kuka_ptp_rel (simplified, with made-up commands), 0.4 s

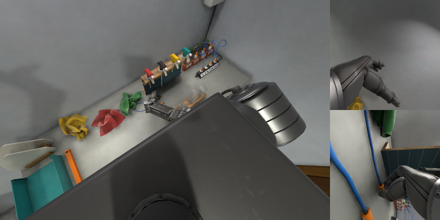R joints 16 2 -27 49 -56 -57 50, 510 -246 17, -2 -67 -74, 99 -11 7, 2, tips 12 29 104, 13 49 105, 6 37 54, -8 33 49, -18 33 44. L joints 47 94 -6 143 61 -68 138, 435 282 710, 77 -56 -31, -60 -80 -3, 81, tips 13 10 103, 18 -89 104, 3 -89 105, -11 -90 102, -24 -88 86. Torso joints 915. Base. Head -34 66. Camera 102 -32 782, 34 -23 -91, -56 -83 0

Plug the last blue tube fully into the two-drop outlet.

R: PTP_REL {A1 -0.28, A2 0.07, A3 0.06, A4 0.69, A5 0.16, A6 -0.23, A7 -0.42}
R: GRIP(0.0)
R: SET_index({index_x 0.9, index_y -0.4, index_z -0.1})
R: SET_middle({middle_x 0.0, middle_y 1.0, middle_z -0.8})
R: SET_ring({ring_x -0.9, ring_y 0.9, ring_z -1.0})
R: SET_little({little_x -0.3, little_y 1.0, little_z -0.8})
L: PTP_REL {A1 -0.10, A2 -0.11, A3 0.07, A4 -0.04, A5 -0.06, A6 -0.06, A7 -0.06}
